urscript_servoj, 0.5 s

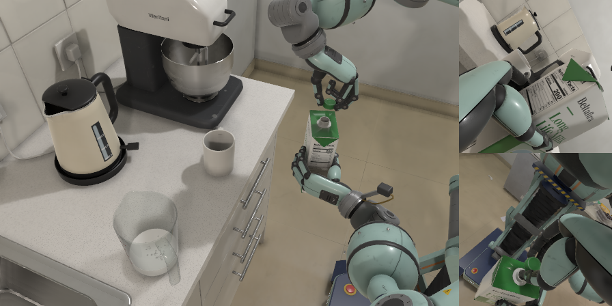R joints 106 -5 -102 54 140 -113 -126, 480 48 241, -1 0 -100, -99 -15 1, 18, tips 15 29 124, 24 62 125, 7 63 125, -10 43 56. L joints 63 49 -114 121 121 64 31, 489 63 98, 43 -90 6, -90 -44 0, 53, tips 13 -1 126, 21 -69 126, 3 -70 126, -13 -70 123. Torso joints 468. Camera 412 740 761, 28 -64 -71, -92 -40 0
servoj([1.8511, -0.0797, -1.7728, 0.9504, 2.4352, -1.9638, -2.1920]) # right
rq_move(206) # right
set_thumb([0.015, 0.029, 0.124]) # right
set_index([0.024, 0.062, 0.125]) # right
set_middle([0.007, 0.063, 0.125]) # right
set_ring([-0.010, 0.043, 0.056]) # right
servoj([1.1016, 0.8483, -1.9822, 2.1204, 2.1156, 1.1109, 0.5386]) # left
rq_move(113) # left
set_thumb([0.013, -0.001, 0.126]) # left
set_index([0.021, -0.069, 0.126]) # left
set_middle([0.003, -0.070, 0.126]) # left
set_ring([-0.013, -0.070, 0.123]) # left
set_torso([0.468])

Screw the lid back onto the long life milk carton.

servoj([1.7701, -0.0684, -1.7009, 0.9720, 2.3303, -1.9553, -2.1527]) # right
rq_move(246) # right
set_thumb([0.018, 0.056, 0.114]) # right
set_index([0.021, 0.048, 0.120]) # right
set_middle([0.006, 0.049, 0.119]) # right
servoj([1.1011, 0.8452, -1.9812, 2.1130, 2.1029, 1.1145, 0.5353]) # left
rq_move(153) # left
set_thumb([0.016, -0.047, 0.121]) # left
set_index([0.020, -0.040, 0.114]) # left
set_middle([0.005, -0.052, 0.119]) # left
set_ring([-0.012, -0.060, 0.120]) # left
